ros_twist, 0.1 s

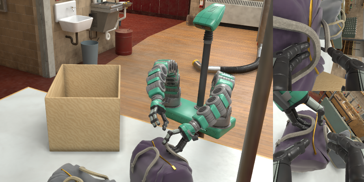R 841 297 344, 62 66 -42, 73 -30 61, 36, tips 0 -27 146, 12 26 147, -12 26 147. L 896 390 292, 82 -31 -48, 39 -31 87, 37, tips 0 28 146, 12 -26 147, -12 -26 147. Camera 1961 1133 1152, -68 -61 -41, -68 74 3

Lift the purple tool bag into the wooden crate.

right_twist: {linear: {x: 0.000, y: 0.001, z: 0.000}, angular: {x: 0.00, y: 0.00, z: 0.00}}
right_gripper: {position: 0.037}
right_thumb: {thumb_x: 0.000, thumb_y: 0.000, thumb_z: 0.000}
right_index: {index_x: 0.000, index_y: 0.000, index_z: 0.000}
right_middle: {middle_x: 0.000, middle_y: 0.000, middle_z: 0.000}
left_twist: {linear: {x: 0.006, y: -0.002, z: -0.007}, angular: {x: 0.00, y: 0.00, z: 0.00}}
left_gripper: {position: 0.037}
left_thumb: {thumb_x: 0.000, thumb_y: 0.000, thumb_z: 0.000}
left_index: {index_x: 0.000, index_y: 0.000, index_z: 0.000}
left_middle: {middle_x: 0.000, middle_y: 0.000, middle_z: 0.000}
